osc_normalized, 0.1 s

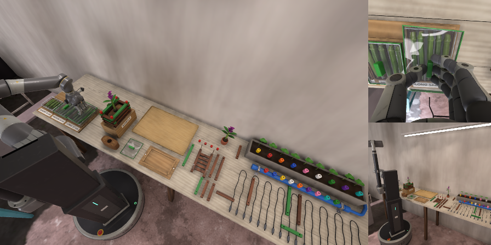R 506 -240 89, 0 4 -100, -93 -37 -1, 10, tips 0 -17 176, 30 11 177, 0 16 178, -30 14 177. Base. Camera -623 -224 1139, 40 -43 -81, -67 -74 6

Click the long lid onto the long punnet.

[-0.002, -0.003, -0.002, 0.002, -0.039, 0.028, 1.00, 0.000, 0.000, 0.000, 0.000, 0.000, 0.000, 0.000, 0.000, 0.000, 0.000, 0.000, 0.000, 0.000, 0.000, 0.000]
